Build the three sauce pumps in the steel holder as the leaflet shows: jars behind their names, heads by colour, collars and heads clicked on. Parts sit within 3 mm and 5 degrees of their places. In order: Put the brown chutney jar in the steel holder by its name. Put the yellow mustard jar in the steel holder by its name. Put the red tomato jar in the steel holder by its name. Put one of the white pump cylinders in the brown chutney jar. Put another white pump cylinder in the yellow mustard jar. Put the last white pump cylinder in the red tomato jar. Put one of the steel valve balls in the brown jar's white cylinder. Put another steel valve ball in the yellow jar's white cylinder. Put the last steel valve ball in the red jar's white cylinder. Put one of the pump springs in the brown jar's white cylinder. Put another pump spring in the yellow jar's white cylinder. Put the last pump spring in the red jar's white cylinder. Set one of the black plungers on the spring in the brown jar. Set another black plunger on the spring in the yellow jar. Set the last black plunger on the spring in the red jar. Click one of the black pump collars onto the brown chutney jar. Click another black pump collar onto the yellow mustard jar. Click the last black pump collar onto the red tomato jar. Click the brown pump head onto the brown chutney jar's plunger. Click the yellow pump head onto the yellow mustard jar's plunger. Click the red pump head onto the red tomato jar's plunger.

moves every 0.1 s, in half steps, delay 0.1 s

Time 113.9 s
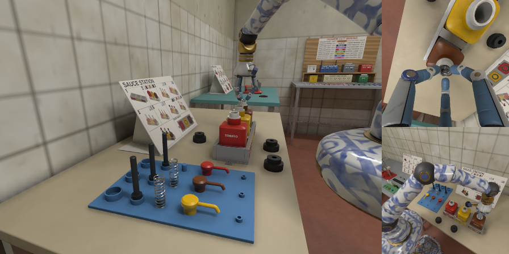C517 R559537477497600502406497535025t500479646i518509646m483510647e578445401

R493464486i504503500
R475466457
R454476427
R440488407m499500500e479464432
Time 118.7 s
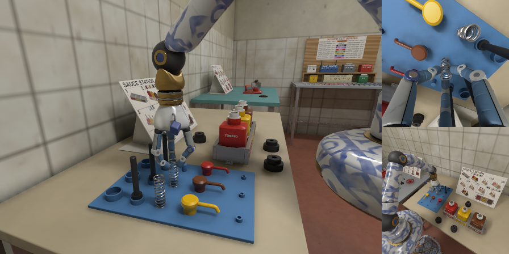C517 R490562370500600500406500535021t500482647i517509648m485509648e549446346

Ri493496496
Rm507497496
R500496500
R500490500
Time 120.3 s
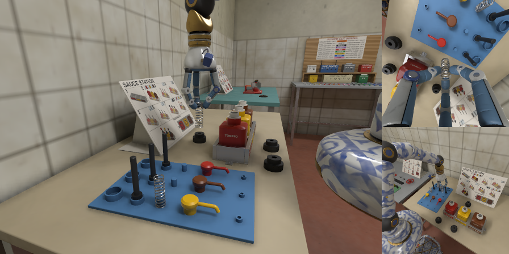C517 R510528396499600500406499534019t500482646i516509647m486509646e571427355

R575468602m505495497
R575470602
R574472600
R572474601
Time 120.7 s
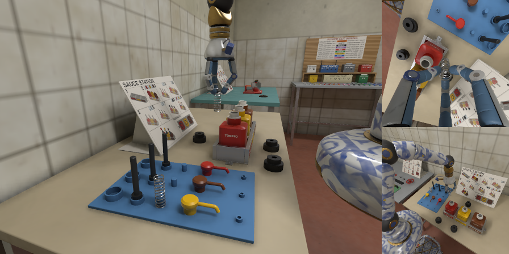C517 R526521417499600500406500534019t500482646i516509647m485508646e577425362

R571478599
R570484595
R564494589e495514540
R557504577
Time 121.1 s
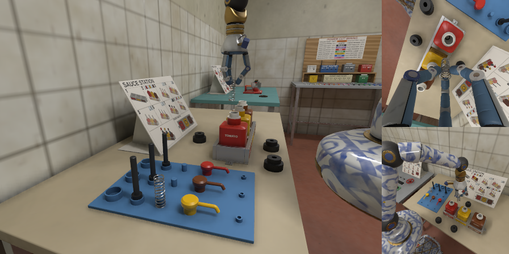C517 R541516438500600500406500534019t500482646i516509647m485508646e580426371

R537518551
R518528525
R506520508
R501508502
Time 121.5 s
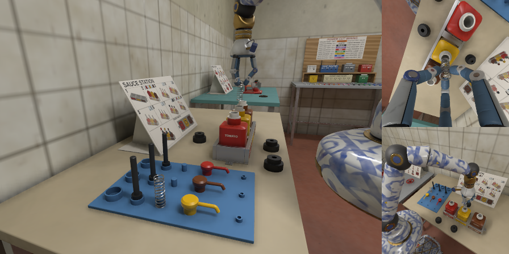C517 R550519449500600500406500534020t500482646i516509647m485508646e578429378

hold
hold
hold
R500510500499500498500
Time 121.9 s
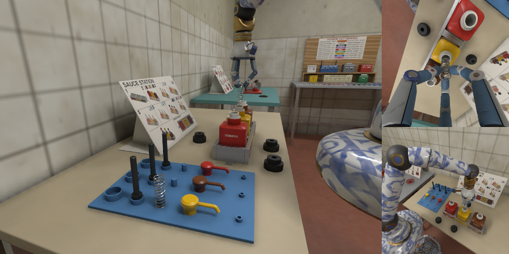C517 R550520450500600500406500534020t500482646i516509647m485508646e578429378

R500522500497500499500
R498528501
R498530501498500501500
R499544498
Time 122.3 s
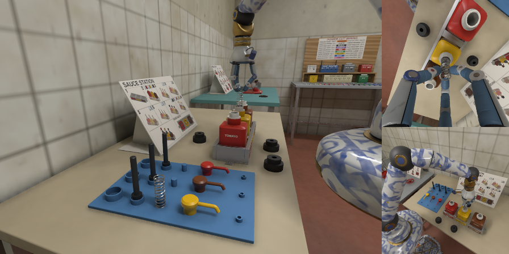C517 R550525450500600499406501534019t500482646i516509647m485508646e577431380

R499558498
R500552500
R500538500
R500520500
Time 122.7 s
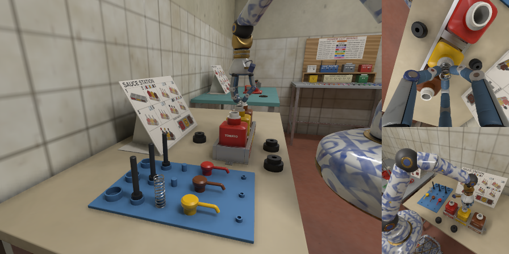C517 R550536450500600498406501534020t500482646i516509647m485508646e574434382

Ri493496496m506497497
hold
hold
R500498500t500503499i497498499m503498499
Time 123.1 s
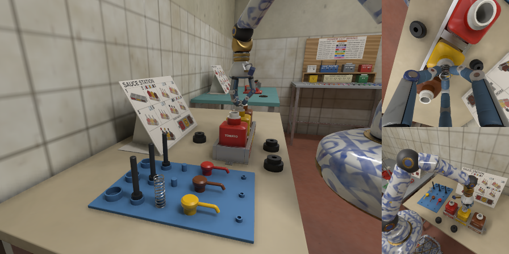C517 R549537450500600498406501534019t500482646i516509646m485509646e574434383

R500496500t500499500i500500501m500499500
Ri501500500m499500500
Rt500498500i501501500m498501500
Rt500498500i502501500m498501500
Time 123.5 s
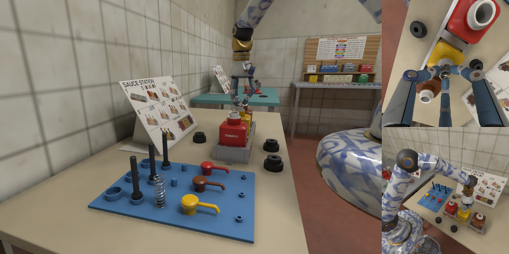C517 R549537450500600498406501534022t500480647i517509647m484509647e574434383

R500498500t500497500i502502500m497501500
R498482496t500495500i505503500m494503500
R491466486
R471466454t500497500
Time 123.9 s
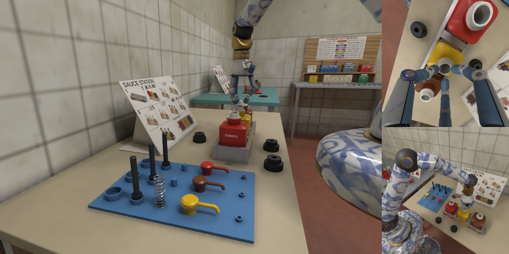C517 R549534449500600498406501534031t500476647i520512647m480511647e574434383

R451478421
R438492403
R433502397
R431510393
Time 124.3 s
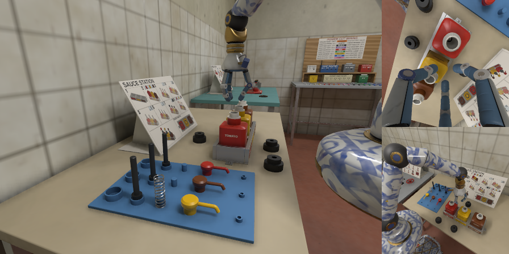C517 R539531433500600499406500534036t500474647i523513647m477512647e575429373

R431514391500502500500e485496445
R428516390e481500447
R426516387e480502450
R425518385
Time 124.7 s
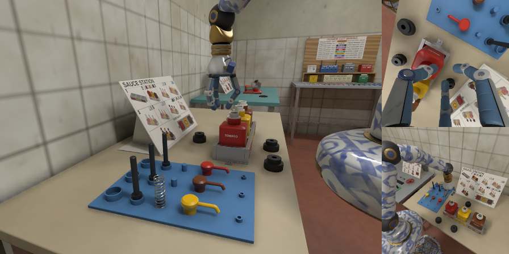C517 R523534410500600500406500535036t500474647i523513647m477513647e572427361

R425520385
R426520387
R429522388
R430522389501500502500
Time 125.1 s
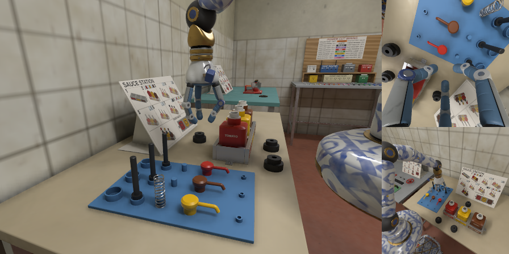C517 R507538386501600500406501535036t500474647i523513647m477513647e567430352

R431524393
R433528397
R436530402
R442536410e462542454
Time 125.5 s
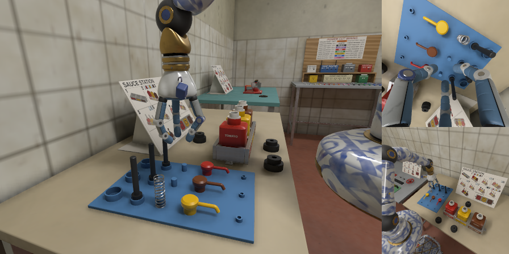C517 R493544363501600500406501535036t500474647i523513647m477513647e559435342

R451540426
R469542453501502502500
R486538480
R498524496
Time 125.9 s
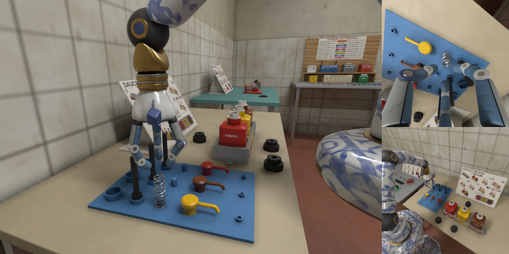C517 R484552350501600501407501536036t500474647i523513647m477513647e552444334

hold
R501500502
hold
hold
R500514500
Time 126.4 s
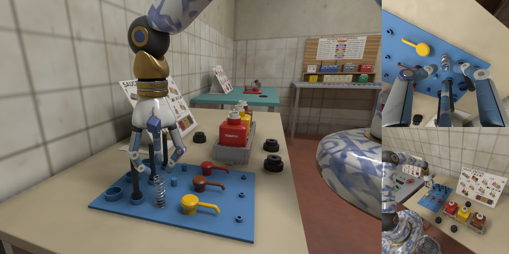C517 R484554350500600501407500536036t500474647i523513647m477513647e550446334

R500530500
R501538502
R501534502
R500520500
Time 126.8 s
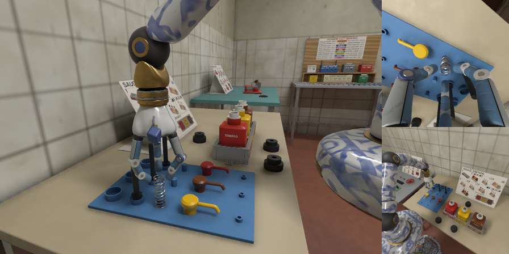C517 R484559350500600501407500536036t500474647i523513647m477513647e548448334

hold
R500500500
hold
Rt500503500i497498500m503499500
Rt500506500i495497500m505498500
